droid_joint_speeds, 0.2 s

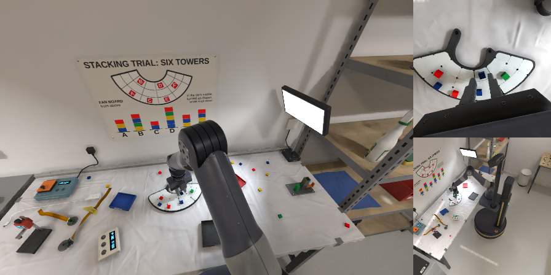R joints -24 53 80 1 46 -2, 514 205 37, 0 1 -100, 43 -90 -1, 28. Torso joints 470. Base. Head -8 38. Camera 27 142 758, 78 -11 -62, -14 -99 0

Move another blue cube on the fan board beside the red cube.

[-0.09, -0.34, 0.31, -0.01, 0.02, 0.55, 0.75, -0.001, 0.000, 0.000, 0.00, 0.00, 0.00]
